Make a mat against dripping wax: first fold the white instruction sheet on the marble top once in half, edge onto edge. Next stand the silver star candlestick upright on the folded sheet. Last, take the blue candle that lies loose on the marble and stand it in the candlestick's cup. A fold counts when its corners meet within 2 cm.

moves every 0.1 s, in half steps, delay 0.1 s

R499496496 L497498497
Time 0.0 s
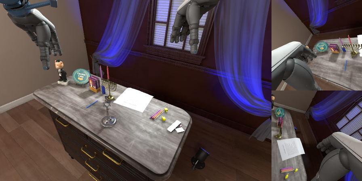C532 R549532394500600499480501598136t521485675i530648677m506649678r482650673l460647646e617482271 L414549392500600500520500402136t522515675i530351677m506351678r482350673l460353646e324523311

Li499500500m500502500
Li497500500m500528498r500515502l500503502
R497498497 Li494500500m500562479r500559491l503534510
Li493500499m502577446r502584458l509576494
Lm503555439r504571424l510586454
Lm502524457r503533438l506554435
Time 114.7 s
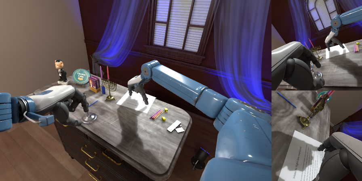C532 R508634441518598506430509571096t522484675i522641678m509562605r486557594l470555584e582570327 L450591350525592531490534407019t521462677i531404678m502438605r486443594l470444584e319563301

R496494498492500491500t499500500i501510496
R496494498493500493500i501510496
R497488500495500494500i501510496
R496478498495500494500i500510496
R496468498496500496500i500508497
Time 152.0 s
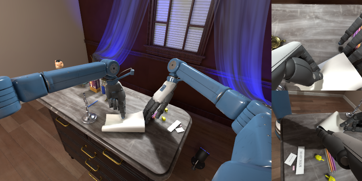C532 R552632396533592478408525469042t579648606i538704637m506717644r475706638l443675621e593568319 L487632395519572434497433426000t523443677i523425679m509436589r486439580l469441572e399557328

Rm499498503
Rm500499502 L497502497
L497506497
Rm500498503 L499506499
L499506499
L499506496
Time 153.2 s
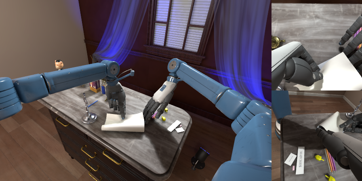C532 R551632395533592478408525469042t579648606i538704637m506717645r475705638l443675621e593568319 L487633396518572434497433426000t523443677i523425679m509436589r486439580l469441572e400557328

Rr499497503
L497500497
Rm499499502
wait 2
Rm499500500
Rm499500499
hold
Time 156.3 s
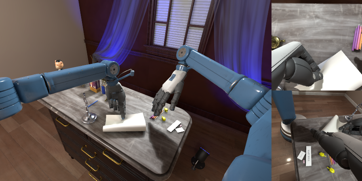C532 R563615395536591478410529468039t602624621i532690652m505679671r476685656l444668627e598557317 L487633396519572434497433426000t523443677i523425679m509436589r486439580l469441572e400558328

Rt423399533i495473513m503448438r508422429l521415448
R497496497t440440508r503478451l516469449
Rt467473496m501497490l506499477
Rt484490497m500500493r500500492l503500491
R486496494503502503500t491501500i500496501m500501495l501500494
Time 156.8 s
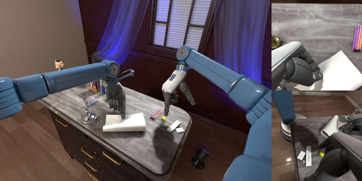C532 R563615395536591478410529468095t531489677i522649676m509561610r486556600l469555590e598557317 L487633396519572434497433426000t523443677i523425679m509436589r486439580l469441572e400558328

R467494487505504506500t496504501i499495502
R449492479510506508500
R435490475512508511500
R422490470515510514500
R412488468518510517500
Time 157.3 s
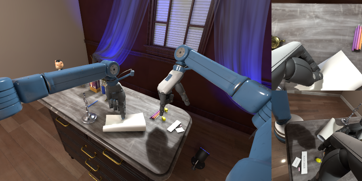C532 R551614391530594483407525475091t521490677i521642678m509562605r486557594l470555584e603558312 L487633396519572434497433426000t523443677i523425679m509436589r486439580l469441572e400558328

R408486464518510517500
R406482464518512517500
R406480464518512517500e517500477
R407478465516512515500e514496482
R407484465516512515500
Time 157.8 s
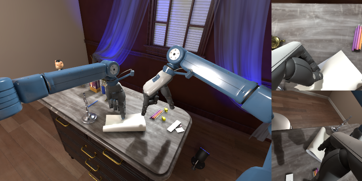C532 R526611383517598497402517487091t521490677i521642678m509562605r486557594l470555584e608558305 L487633396519572433497433426000t523443677i523425679m509436589r486439580l469441572e400558328

R404496465516510515500
R407512465516510515500
R410526465516510515500
R417534467515510514500
R425532470514508512500
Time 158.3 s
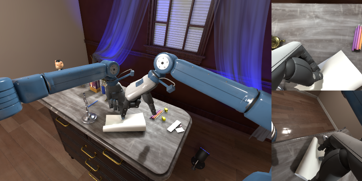C532 R502613375507599509400507499091t521490677i521642678m509562605r486557594l470555584e609561302 L487633396519572434497433426000t523443677i523425679m509436589r486439580l469441572e400558328

R435528475512506511500
R447522480511504509500
R465514485508504506500
R485506492
R495500497
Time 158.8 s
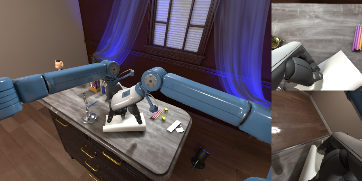C532 R489620371502599517400501504091t521490677i521642678m509562605r486557594l470555584e608566301 L487633396519572434497433426000t523443677i523425679m509436589r486439580l469441572e400558328

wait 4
R499498499
hold
hold
R506510497500492500500
R513520496500484500500
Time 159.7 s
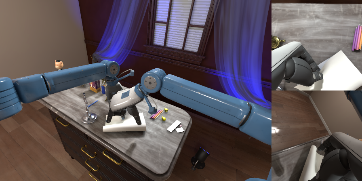C532 R489620371501598517400500504091t521490677i521642678m509562605r486557594l470555584e608566301 L487633396519572434497433426000t523443677i523425679m509436589r486439580l469441572e400558328

R513526496500484500500
R507528496500490500500
R502528496
R500528494
R499528493
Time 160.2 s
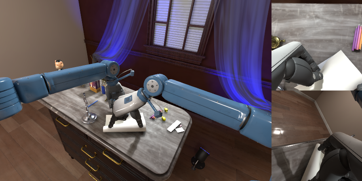C532 R491627371499598517400500494091t521490677i521642678m509562605r486557594l470555584e608567300 L487633396519572434497433426000t523443677i523425679m509436589r486439580l469441572e400558328

R499528493
R499524493
R499518493
R499508493
hold
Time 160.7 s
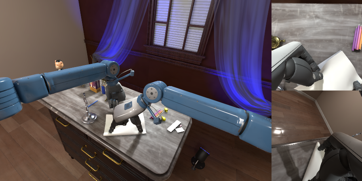C532 R492634369499599517400500494091t521490677i521642678m509562605r486557594l470555584e609569298 L487633396519572434497433426000t523443677i523425679m509436589r486439580l469441572e400558328

hold
R499498499
hold
R499500499
R499502499
R497504500
R497506500
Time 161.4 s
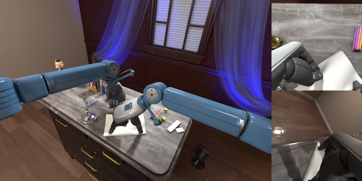C532 R492635369499599517400500494091t521490677i521642678m509562605r486557594l470555584e608570298 L487633396519572434497433426000t523443677i523425679m509436589r486439580l469441572e400558328

R499506499
hold
hold
Ri501502500 L499498496i506531486
Ri501503499 L499496496t501478491i504522491m500501504r500501502l501501502
L499494496t500496497i501503497m500503510r500501505l502503505
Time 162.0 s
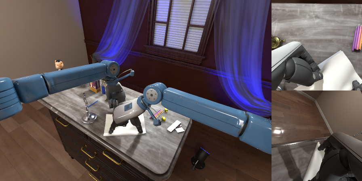C532 R491635369499598517400500494092t521489677i521643678m509562605r486557594l470555584e608570298 L487633396519572434497433426000t523443677i523425679m509436590r486440580l469441573e400558328

L497492497t498509499i499493499m500502508r500503512l501503509
L497492497t498511500i498487500m500501511l500502506
L497492497t498512501i498488500
Lt500505500i499493500m500500506r500500503l500500502
L499494499t501500500r500500502l501500502
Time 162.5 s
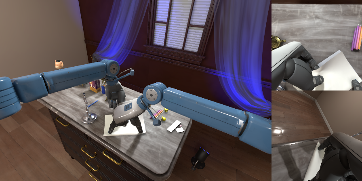C532 R491635369499598517400500495092t521490677i521644677m509562605r486557594l470555584e608570298 L487632395518572434497433426007t521455677i522414677m509438604r486443592l469444581e400557328

Ll501500502
Ri501500500 Lt500499500l501500502
Rt501501499 Li500500501
Ll500500502
Rt500501499
Ri501499500
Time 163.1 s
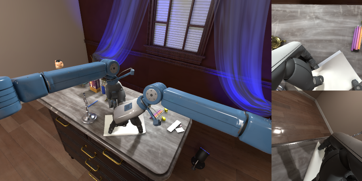C532 R492635369499598517400500495093t522489676i521644677m509562605r486557594l470555584e608570298 L487631396518572434497433426006t521453676i522414678m509438605r486443594l470444584e400557328

Rt500502501i501497501
Ri501495501
Ri500493502 L499498499503500500500
Rt500503501i500492502 L500496503511500501500
R500506497500498500500i500491503 L501494507521500503500
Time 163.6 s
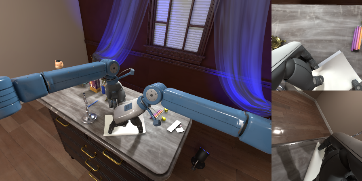C532 R491635369499598517400500495093t521488676i521643678m509562605r486557594l470555584e608570298 L487631396518573435497434425005t521453676i522414678m509438605r486443594l469444585e398557328

Rt500504502i501490503 L501494510528500502500
Ri501489503 L504494513533500500500
L504494513535500501500
Rt501505501 L504494513534500502500e469490501
Ri502494501 L505494512533500500500e476490503
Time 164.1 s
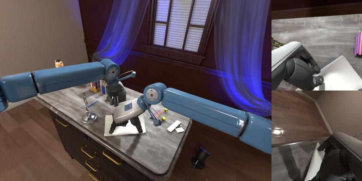C532 R491635369498598518400499494090t521488676i521637679m509562605r486557594l470555584e609570298 L488631401517589457498457410006t521453676i522414678m509438605r486443594l469444585e387555329

Ri501496500 L505492512530500500500e479492500
Ri501497500 L504488507527500500500
R499506496i501498500 L500478506520500501500
R499500496t501504501i501497501 L499468501
R499490496i501495501 L500458500
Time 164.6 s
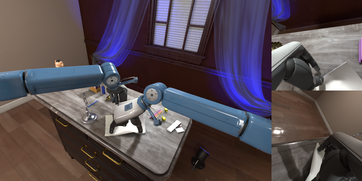C532 R491635369498598518400499494088t521490676i521637679m509562605r486557594l470555584e609570298 L489629405515597479498479402006t521453676i522414678m509438605r486443594l469444585e381552329

R499476496 L499450496
R497460497t501501501i501499501 L498450491
R497448497t500498500i499508499 L496454490e496476501
R499454496t500497499i499509498 L496468490500500500500
R499474499 L497484494
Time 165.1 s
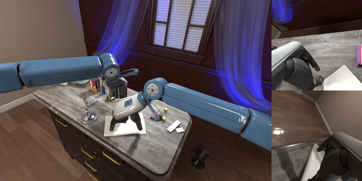C532 R491628369499598517400500494086t522492678i522636680m509562605r486557594l470555584e609568299 L489618404516597479498479402006t521453676i522414678m509438605r486443594l469444585e380547330

Ri500503499
hold
Ri500501500
R499496496
hold
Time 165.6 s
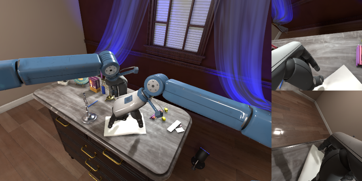C532 R491625369499598517400500494091t522490677i522643678m509562605r486557594l470555584e609567299 L489617404515597479498479402006t521453676i522414678m509438605r486443594l469444585e380545330

R504494502t500504500i500496500 L489492494501502499500t500503500i499497499
R516486515500496500500t500507500i500492500 L471482491503510497500t500506500i499494499
R528476528500494500500t500510500i500490500 L450470489506516497500t500507500i499492500
R536470537500492500500t500510500i500490500 L434462487507520496500
R543468542499492499500t500511500i500490500 L427456482507522496500t500503500e417484486
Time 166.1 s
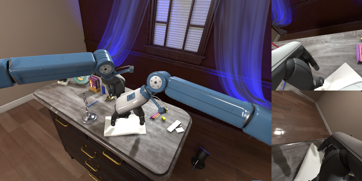C532 R496622374498598517400499491077t522499677i522633678m509562605r486557594l470555584e610565299 L482612402515597481490482402015t521459676i521408678m509438605r486443594l469444585e367544328

R551464551500492497500t500511500i500490500 L419448481504524496500i500499500
R555466555500490497500t500511500i500490500 L416440478504524496500
R555470558500490500500t500511500i500490500 L415438480504520496500
R555472561500490500500t500510500i500489500 L416438478503518497500
R555474561500490497500t500510500i500489500 L416436478503518497500e428474471
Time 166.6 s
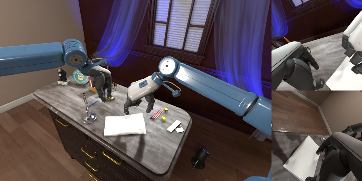C532 R509614388495598517402499482052t522516677i522617678m509562605r486557594l470555584e608563303 L461599398514598485471490405017t521461676i522406678m509438605r486443594l469444585e343539321

R555474561500490497500t499500500i500498500r500500499 L418438480503520497500
R555472561500490497500t500509499i501490499m500500497r500501497l500501498 L419444481506524497500
R552472558500490497500t500499500i500498500m499500500r500501500l500500501 L430460485507526496500
R545472551500490497500t500503500i500497500m500500501r500500501l500500501e471492539 L451478490507528496500
R537476542502492496500t500505500i500496500m500500501r500500501l500500501 L468492494504524496500
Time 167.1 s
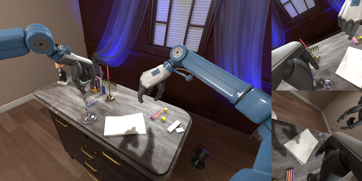C532 R524607404493598516404498472039t522524676i522606678m508562604r486557593l470556584e602562311 L442586394514598489452497412018t521461676i522406678m509438605r486443594l469444585e325536311

R532480533502494496500t501514498i501486498m501500496r500500496l501501497 L480500496503520497500
R522486521t500501500i499500500m500500501r499500500l501500500 L487500498503514497500
Ri499506500m500500502r500500501
R500496500i499509501m500500503 L495498497
hold
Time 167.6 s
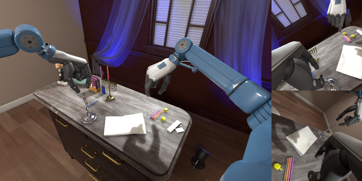C532 R530604411494599516405499468035t522527676i522605678m509562606r486557594l470555584e600561315 L439586394514598490441500419018t521461676i522406678m509438605r486443594l469444585e322539309

hold
L499510499500504500500t500499500i500501500
L499522499500508500500t500495499i500504499m499500499r500500499l501500499
L500536497500508500500t501499500i500501500m499500500r500501500l501500500
L500542497t500498500i500502500r500501500e508522503
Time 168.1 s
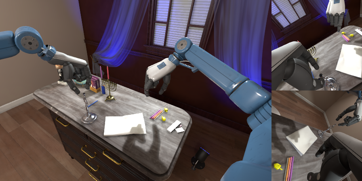C532 R530604411494598516405500468037t521526677i522607678m509562606r486557594l470555585e600561315 L438589394514598489438500422014t521459676i522409678m509438605r486443593l470444584e323542309

L497548497500502500500t501495499i501505499m500500497r500500497l500500498e507522502
L497546497t500501500i499500500m500500501r500499500l500501500
L497540497t500502500m500500501
L497534497i499497501r500500502l500500501
L497528497
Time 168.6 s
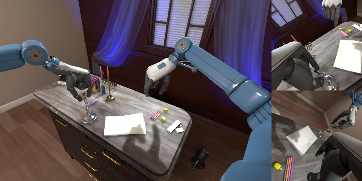C532 R530604411494598516405500468037t521526677i522607678m509562606r486557594l470555585e600561315 L439600394513598489437500423013t522458676i522409678m509439605r486443593l470445584e323546309

L497522497
hold
L500502497i501500500m499500500
hold
hold
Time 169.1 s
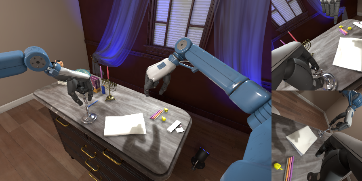C532 R530604411494598516405500468037t521526677i522607678m509562606r486557594l470555585e600561315 L439605394514598489437500422015t521459676i522408678m508439605r486443594l470444584e323549308

L497498497i500502500
Lt500497501i500505500
hold
Lt500496501i501506500
Lt500495500i501506500
Lt500494500i501506500
